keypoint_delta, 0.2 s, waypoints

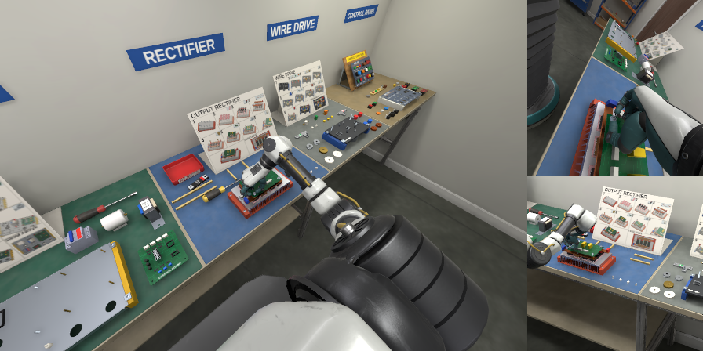R -43 615 450, -8 100 -4, -89 -9 -45, 7, tips 18 31 106, 18 63 108, 7 44 71, -10 41 63, -22 39 58. Base. Head -39 48. Camera 698, 0 75 67, 100 0 0

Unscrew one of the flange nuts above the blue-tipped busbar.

R502499496499499499502501522t500501500i500500500m500500502r500500502l500500501 B500500500
